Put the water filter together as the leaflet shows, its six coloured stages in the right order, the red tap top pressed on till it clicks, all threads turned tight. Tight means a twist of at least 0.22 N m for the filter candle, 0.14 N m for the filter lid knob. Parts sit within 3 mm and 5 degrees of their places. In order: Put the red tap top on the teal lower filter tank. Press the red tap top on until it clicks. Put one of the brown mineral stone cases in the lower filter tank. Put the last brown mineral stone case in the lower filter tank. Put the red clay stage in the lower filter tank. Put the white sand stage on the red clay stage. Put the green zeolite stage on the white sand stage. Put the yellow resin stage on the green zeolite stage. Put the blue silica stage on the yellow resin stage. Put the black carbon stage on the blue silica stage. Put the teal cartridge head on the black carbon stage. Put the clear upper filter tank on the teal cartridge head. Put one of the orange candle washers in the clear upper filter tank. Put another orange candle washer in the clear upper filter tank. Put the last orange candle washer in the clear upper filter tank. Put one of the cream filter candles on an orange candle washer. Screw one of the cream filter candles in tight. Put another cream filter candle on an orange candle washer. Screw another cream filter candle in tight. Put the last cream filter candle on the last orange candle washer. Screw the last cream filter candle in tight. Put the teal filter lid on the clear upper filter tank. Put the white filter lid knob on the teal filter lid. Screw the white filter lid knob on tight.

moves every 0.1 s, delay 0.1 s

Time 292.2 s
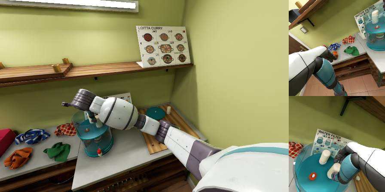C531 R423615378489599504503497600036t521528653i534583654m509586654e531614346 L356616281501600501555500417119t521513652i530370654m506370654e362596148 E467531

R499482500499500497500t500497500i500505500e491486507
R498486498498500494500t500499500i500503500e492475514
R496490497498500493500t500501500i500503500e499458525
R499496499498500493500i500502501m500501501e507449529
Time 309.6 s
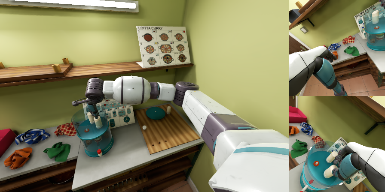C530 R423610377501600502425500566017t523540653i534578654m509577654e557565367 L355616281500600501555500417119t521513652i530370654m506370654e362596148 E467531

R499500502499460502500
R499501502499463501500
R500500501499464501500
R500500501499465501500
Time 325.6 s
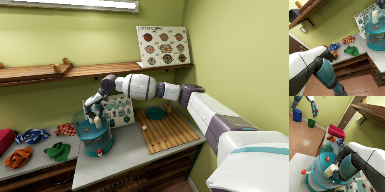C530 R423612378498600501401498512020t521538653i534578655m509579654e563568366 L356616281501600501555500417119t521513652i530370654m506370654e362596148 E467531

R502508498499537499500m500500502
R501508498499538499500m500499502
R500508498499541498500e482503501
R499507498500544498500e472503501
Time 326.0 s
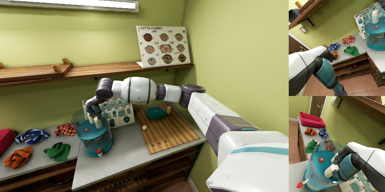C530 R423613377498600500423499564021t521538653i534578655m509581656e560569366 L356616281501600500555500417119t521513652i530370654m506370654e362596148 E467531

R498506499500549498500m500497500e460506500
R497506500500554499500m500497499e449509499
R497506500500541499500m500497499
Rt502502500i500501500m500497499
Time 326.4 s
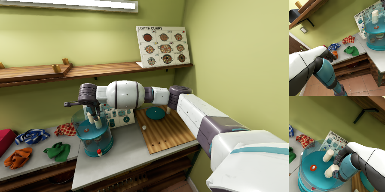C530 R423613378498600500481499598021t519536653i533577654m509579656e543572366 L356616281500600500555500417119t521513652i530370654m506370654e362597148 E467531

R499505500500504499500m500497499
R499505500500501499500t504503500m500497498
R499505500t504504499
Rt504504499i501501500m499496498
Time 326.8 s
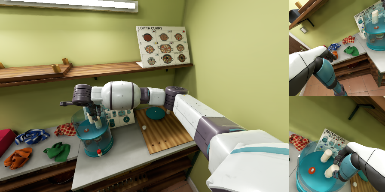C530 R423613377499600500485499599022t520536654i534578654m509579655e541572366 L356616281500600501555500417119t521513652i530370654m506370654e362596148 E467531

R498499500
R499492500500500500500t505504499
R499490501500483501500
R500493500500460501500t501503500i499500500e539490503
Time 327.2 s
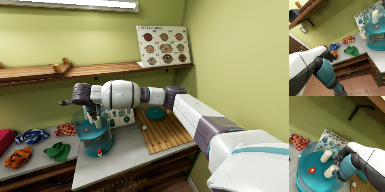C531 R423610377500600500474500597017t524540653i534578654m508576654e545570366 L356616281501600501555500417119t521513652i530370654m506370654e363596148 E467531

R503499501500451500500t498499500m501501500e546491501
R504500501500452501500t497498501m501502501e540489500
R501500502499455502500e532487500
R500502502499459502500
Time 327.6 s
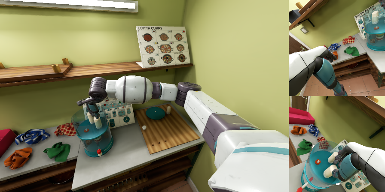C531 R423610378501600501417500556019t522538653i533578654m509577655e559565367 L355616281500600501555500417119t521513652i530370654m506370654e362596148 E467531

R499501502499463501500m500501500
R500501501499464501500
R500501501499464501500
R501501501499464501500
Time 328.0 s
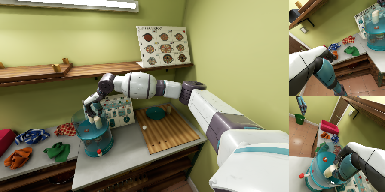C531 R423610378500600502400500504020t522538653i533578654m509578655e562565367 L356616281500600501555500417119t521513652i530370654m506370654e362596148 E467531

R500501502499465500500
R499507502499475500500e485505500
R498514500499489500500
R500513500
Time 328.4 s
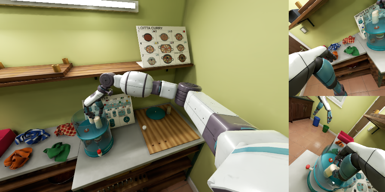C531 R423613378499600501405499468020t521538654i533578654m509578654e557568367 L356616281500600501555500417119t521513652i530370654m506370654e362596148 E467531

R502508499i500499500
R503507499499511499500
R503507499499524499500
R504507499499532499500e519489501
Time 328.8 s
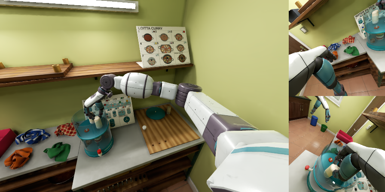C530 R423613379499600501401499484020t521538654i534578654m509578654e560567367 L356616281501600501555500417119t521513652i530370654m506370654e362597148 E467531

R504507499499535499500i500500501e516486501
R503507499500535499500m500499502e509491500
R502508498500535499500t501501499e501498500
R502508498499536499500e494502501
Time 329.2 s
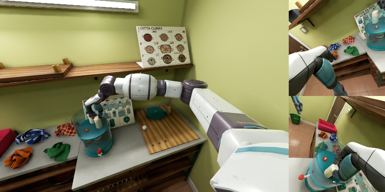C530 R423613378498600501406498535020t521538653i534578655m509579655e563563367 L355616281500600501555500417119t521513652i530370654m506370654e362597149 E467531

R501508498499539499500m500498501
R500508497499542498500i500499499
R499508497499545498500
R497509499499551499500t500500501m500498501e453507500
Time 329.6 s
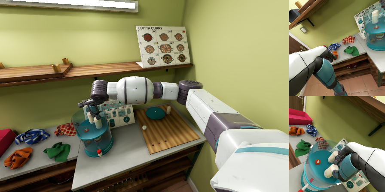C530 R423612378498600501444498583020t521538653i534577655m509579655e554565367 L356616281500600500555500417119t521513652i530370654m506370654e362596148 E467531

R497508499499547499500e452506499
R497505500500527498500t501500501m500497499e469503498
R498506500500509498500t502500500i500501500
Rt503501500m500496498
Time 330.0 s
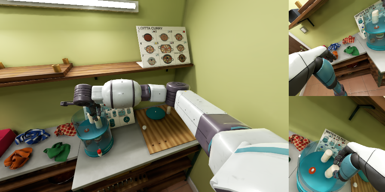C530 R423613378499600500485500599021t519536653i534577654m509579656e542566367 L356616281500600501555500417119t521513652i530370654m506370654e362596148 E467531

Rt504502500i501502501
R499505500t504502500m500496498
R499503500t504503500
R499496500m500495497
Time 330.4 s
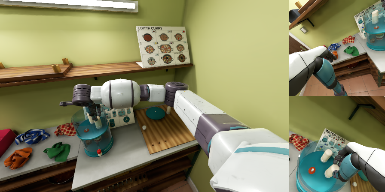C530 R423613378500600500485500599022t520537653i534579655m509580656e542566367 L356616281500600501555500417119t521513652i530370654m506370654e362596148 E467531

R499490500500495500500t504503500i499500500
R499491500500475501500
R501496500500456501500t500501500i499499500m500499500e543492502
R504500501500452501500t498499500m500502502e544493500
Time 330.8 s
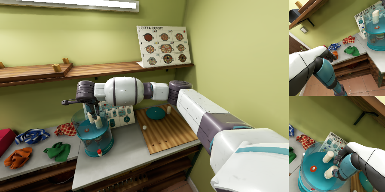C530 R423610377501600500451500587017t524539653i534579655m509575653e551563368 L356616281501600501555500417119t521513652i530370654m506370654e363596148 E467531

R503500501500455502500m500503502e537489499
R501500502500458502500m500502501
R499502502499462501500
R499502502499464501500e510498500
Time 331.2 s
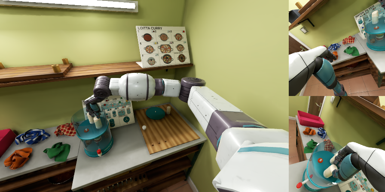C531 R423610378500600502409500541019t522538653i533578655m509578655e562560367 L355616281500600501555500417119t521513652i530370654m506370654e362597148 E467531

R499500501499465501500
R501499501499465501500
R500500501499465501500
R500502502499466500500
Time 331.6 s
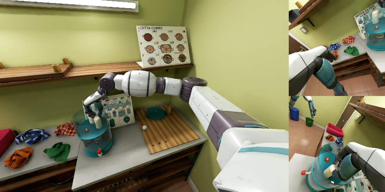C531 R423610378499600502401499489019t522538653i533578655m509578655e561561367 L356616281500600501555500417119t521513652i530370654m506370654e362596148 E467531

R499507501499476500500
R499514500499490500500
R500514500
hold
